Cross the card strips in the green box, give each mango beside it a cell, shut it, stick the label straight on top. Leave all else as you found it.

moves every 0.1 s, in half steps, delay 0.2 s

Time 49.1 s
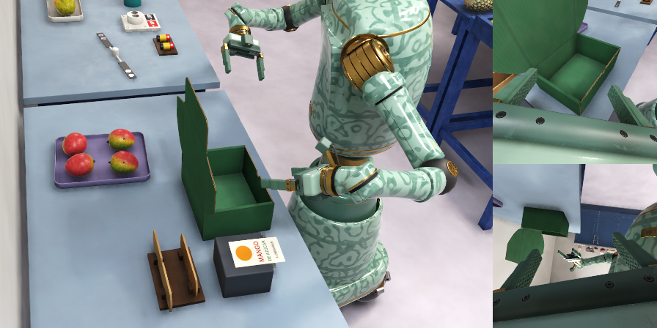C538 R519718635516548414588533534110e557712733 L538708505427544552566525571110e635707515

hold
R500492500e494476510 L502492501e506486496
R503476499e488438525 L502478501e514462491
R504460501e487410529 L502460501499500502500e518442488
R504450501e489406522 L503450499e517436485
R500448500e492414514 L503448499e514438486
R498454499e495424509 L500454500e511442487
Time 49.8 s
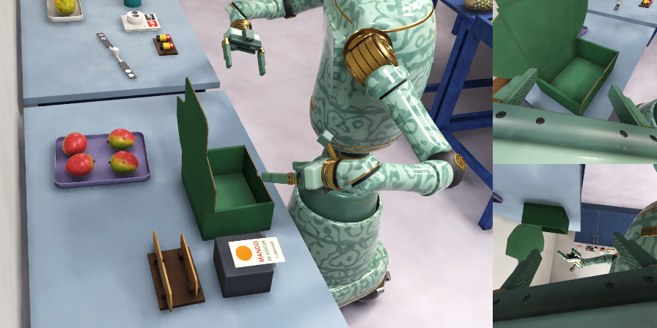C538 R519712635516548414588533534110e555701737 L538702505426544552565526571110e638700513

R499468502e500436504 L497468501e510448491
R499486502e500458504 L497486501501500498500e507466494
L500496500e503486497
R500502500
hold
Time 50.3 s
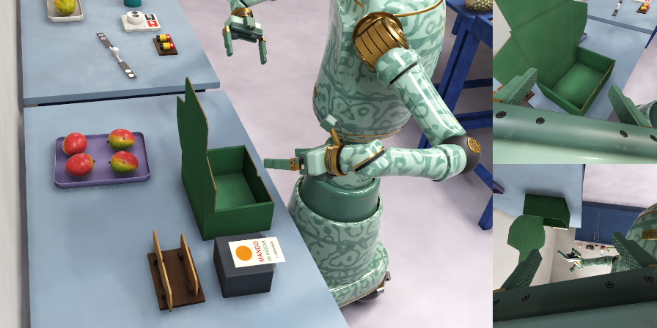C538 R519703635516548414588533534110e554682739 L538693505427544552566525571110e640686510

hold
hold
B500503499
B500509496
B500517493
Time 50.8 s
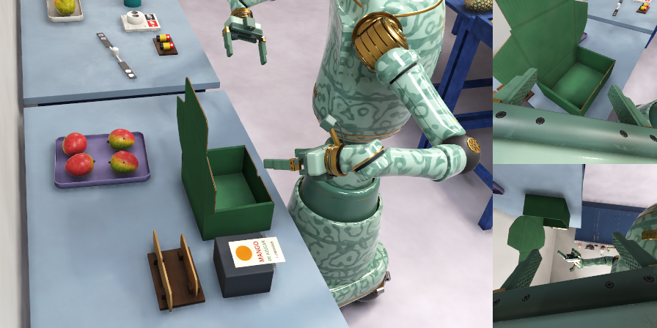C538 R519703635516548413588533534110e554682739 L538693505427544552566525571110e640686510

B500525491
B501532488
B501538486
B501542483
B501547482
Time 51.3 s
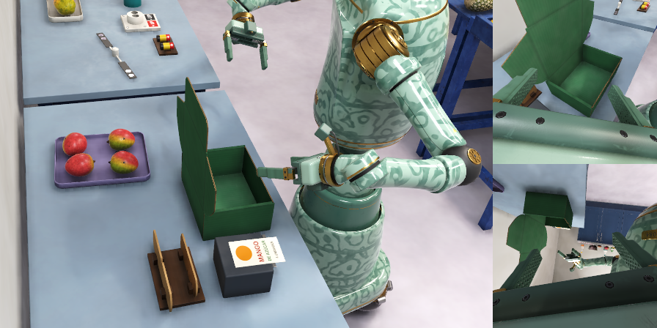C538 R519703626513548413589533531110e557682731 L534693495428544554568525569110e637686499

B502550480
B502553480
B502554479
B501555479
B501554479
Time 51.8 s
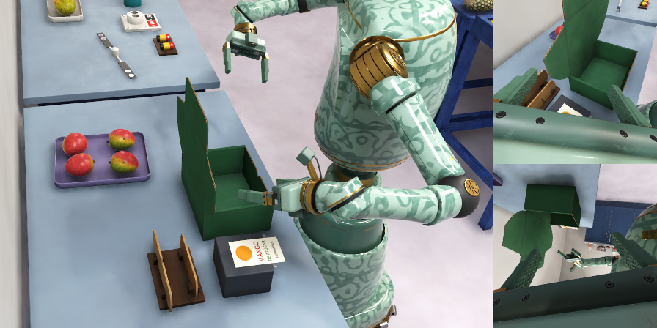C538 R518703606507548412591533525110e564682709 L524693475432544559572525564110e628686473

B501552480
B502549481
B501545483
B501540485
B501534487
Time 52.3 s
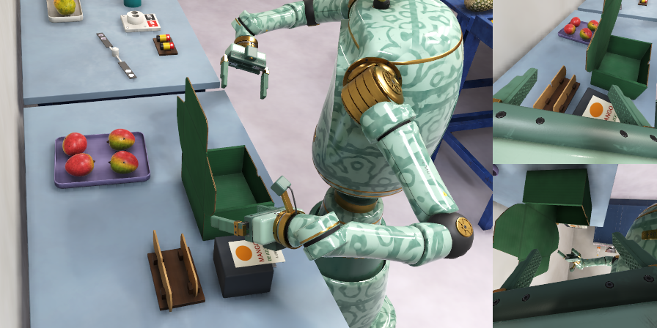C538 R516703586500548412593533518110e569682685 L513693454437544564577525559110e616686444

B501528489
B500521492
B500513495
B500506498
hold
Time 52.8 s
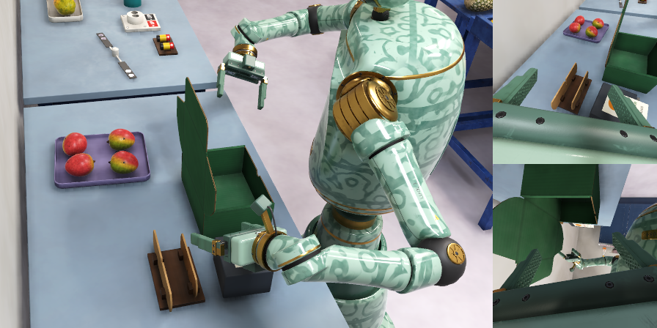C538 R514703574497548412593533515110e572682670 L506693443440544566579525556110e607686427

hold
hold
hold
hold
L497494503503500503500
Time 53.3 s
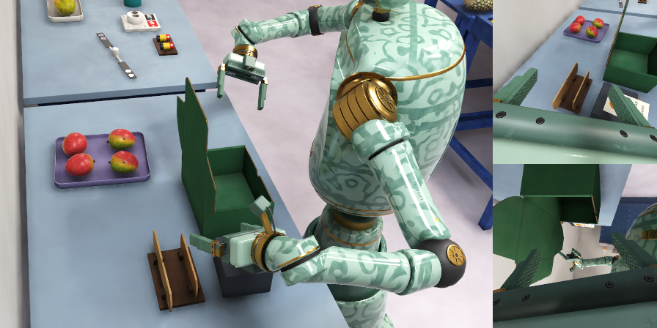C538 R514703574497548412593533514110e572682668 L505693443440544566579525555110e606686425

L489486506507498505500e498502499
L479478511513496510500e496502499
L471468514518494514500e494506500
L464456516525490518500e493510502
L457446516533486521500e490510503
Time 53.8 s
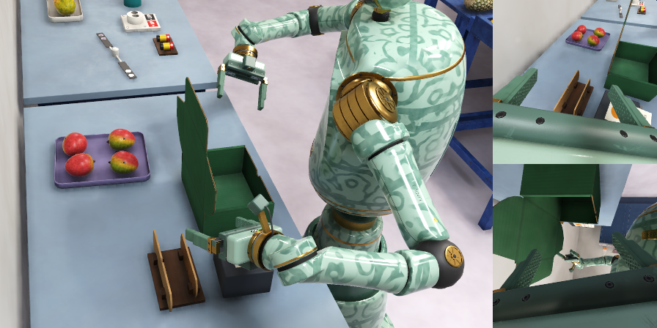C538 R514703574497548412593533514110e572682668 L502690444436537568577525559110e606686425

L453438510539484521500e489512502
L452430503546480520500e486514503
L449428493553476518500e484516502
L447428482561472515500e481516504
L447438466567470509500e481518504
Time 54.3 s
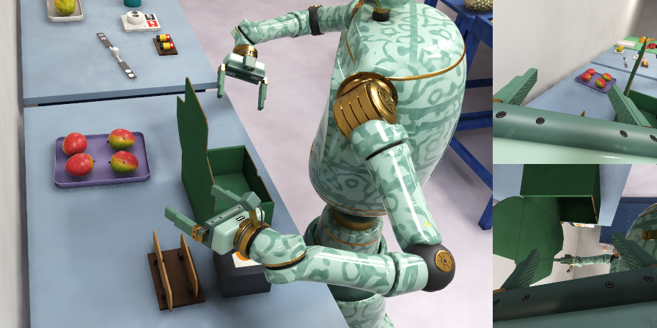C538 R514703574497548412593533514110e572682668 L490674447423502564564514576110e602689425

L445450453572468502500e479520505
L445472442575466495500e479518505
L447498437578466487500e479518505
L449528437580466477500e477516504
L451558444579470468500
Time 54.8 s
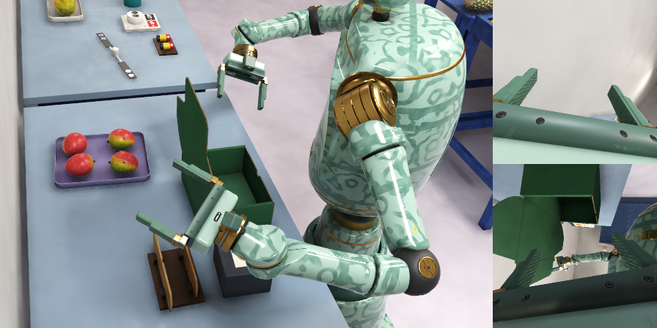C538 R514703574497548412593533514110e572682668 L476662436410470530540463584110e597692426

L455582461575474461500
L466602478572478453500e475514503
L475616499570482448500e474514505
L485620518564486445500e473512504
L492614531560490446500e471510502
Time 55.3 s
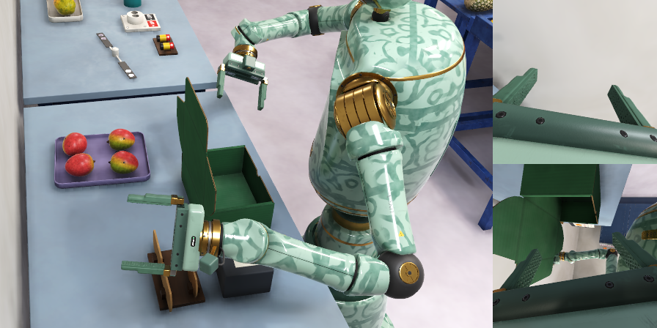C538 R514703574497548412593533514110e572682668 L464681425400496493500410544110e591696426

L501602541556494449500e470510501
L505586547552496454500e468508500
L508568550546498458500e468506500
L511552549540500462500e468504498
L511538543534502468500e472502500
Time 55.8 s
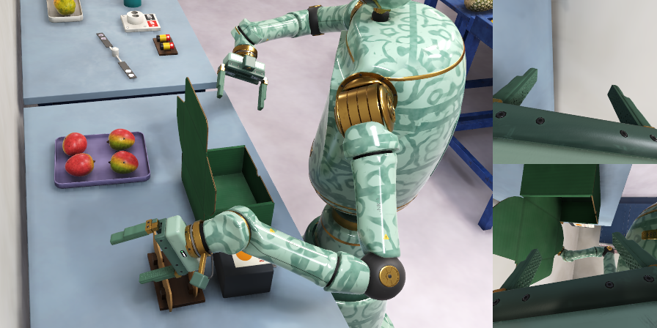C538 R514703574497548412593533514110e572682668 L463708435410544497457410493110e583700428

L512528537528502472500e477502500
L510518530521502478500e478502500
L507512522515500484500e485502501
L503506514507500492500
L502502507503502497500
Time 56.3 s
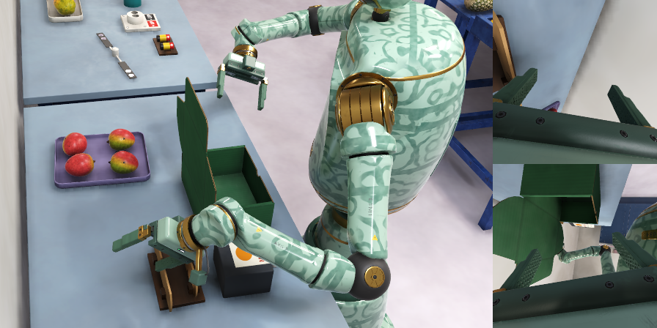C538 R514703574497548412593533514110e572682668 L465716445424564512436429473110e577701428

hold
L501498498500500500500
hold
L502498501501500498470
L522500515508502484500
L548504531516506465460
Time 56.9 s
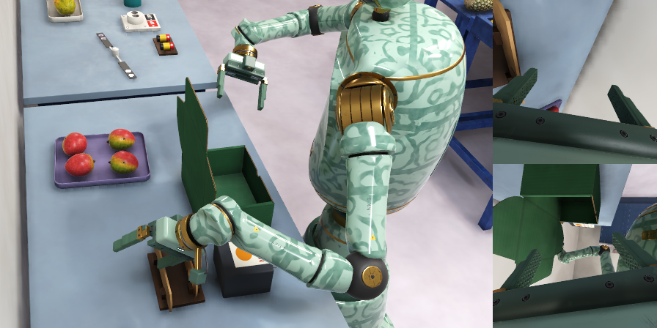C538 R514703574497548412593533514110e572682668 L465717446426565514434431471110e575701428

L562508539520508454470
L564510535521508450475
L566514528520508448500
L568518518518508447500
L569520510518508449500
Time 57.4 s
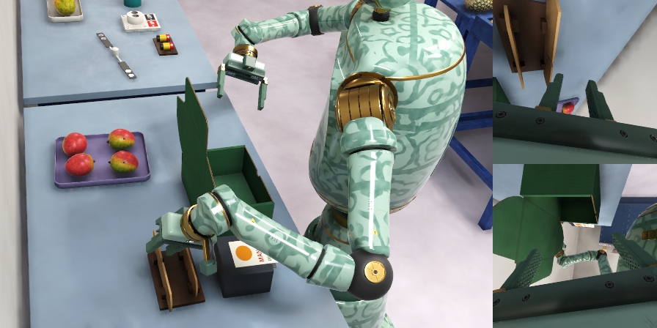C538 R514703574497548412593533514110e572682668 L477719453448581526416457467034e573690419

L569518503514506452500
L549512500510504469500
L522504500503502486500
hold
hold
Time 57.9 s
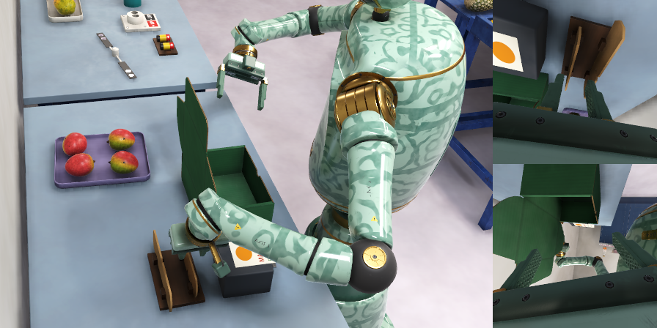C538 R514703574497548412593533514110e572682668 L493723455485591540405498469034e570677413

L496522516e493514506
L492544527
L493556523
L498554510
L502548501
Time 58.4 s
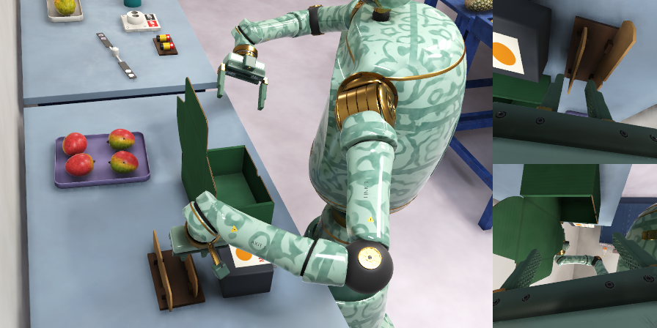C538 R514703574497548412593533514110e572682668 L492728458487591540405500470034e568679413

L503540499
L500530500
L500520500
hold
hold
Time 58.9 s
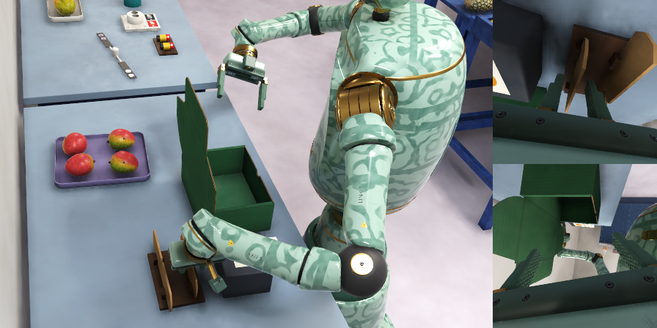C538 R514703574497548412593533514110e572682668 L492740460487591540405500470034e568684416

hold
L500500500500500500466
hold
hold
hold
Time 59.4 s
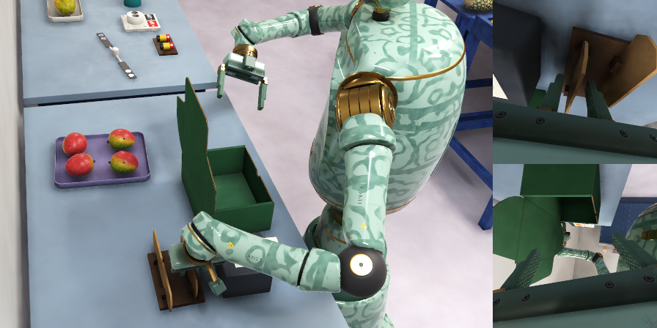C538 R514703574497548412593533514110e572682668 L492741460487591540405500470026e568685417

hold
hold
L500462500
L500428500e496464481
L500414500500502500500
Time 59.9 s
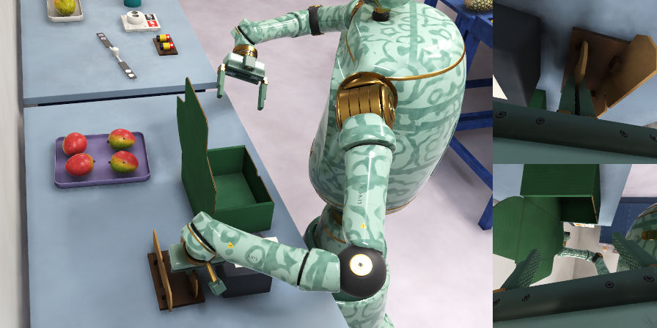C538 R514703574497548412593533514110e572682668 L492741460487591540405500469003e568685417

L497420501501506498500
L489444502501524498500
L480474503501544498500
L475492503502554501500
L474496501502556501500e435476507
